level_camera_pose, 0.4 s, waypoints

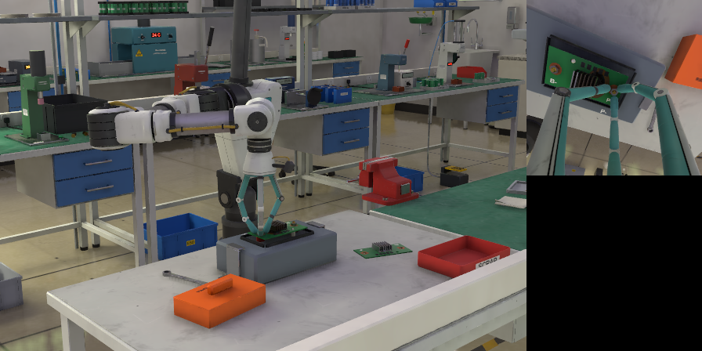R -13 563 1762, 0 100 0, -85 0 -53, 15, tips 0 -15 198, 11 6 198, -12 7 198. Base. Camera 671, 0 23 97, 100 1 0
R497641691500600500415500447015t500500500i500500500m500500500 B500500500

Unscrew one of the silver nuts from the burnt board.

R497641691500600500412500548023t500498502i505503502m497501502
